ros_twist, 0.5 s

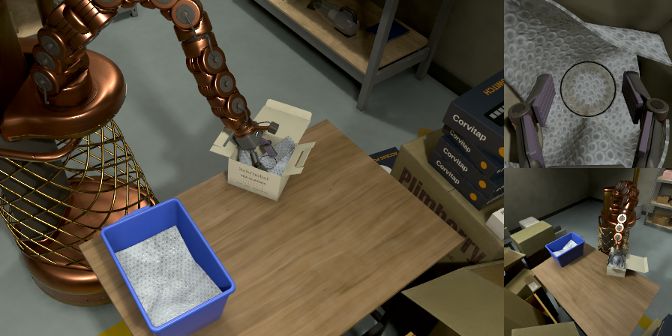R 684 -92 65, 58 -12 -81, -20 -98 0, 68. Camera 717 -1127 1215, -5 66 -75, 99 14 6

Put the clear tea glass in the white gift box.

twist: {linear: {x: -0.005, y: 0.000, z: 0.110}, angular: {x: 0.00, y: 0.00, z: 0.00}}
gripper: {position: 0.068}
